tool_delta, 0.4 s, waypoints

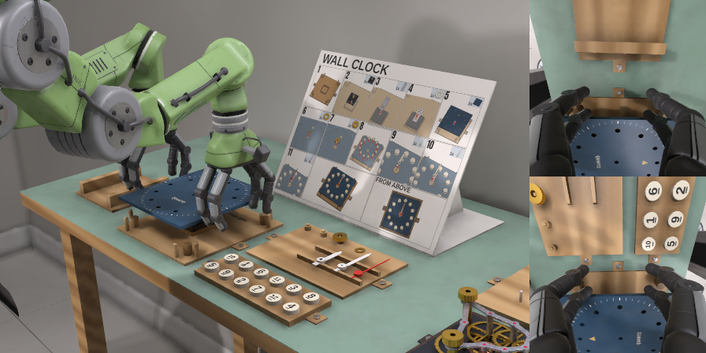R -77 528 1246, 1 100 0, -76 0 -65, 80, tips 18 -48 147, 18 47 146, -18 48 146, -18 -48 147. L -240 527 1434, -1 100 1, 76 0 65, 80, tips 18 48 147, 18 -48 147, -18 -48 147, -18 48 147. Base. Camera 588, -2 35 94, 100 6 0

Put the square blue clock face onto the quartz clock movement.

R501500504499499500501t500501500i500500501m500500500r500501500 L491500504500499500501t500500500i500500500m500499500r500501500 B501499500
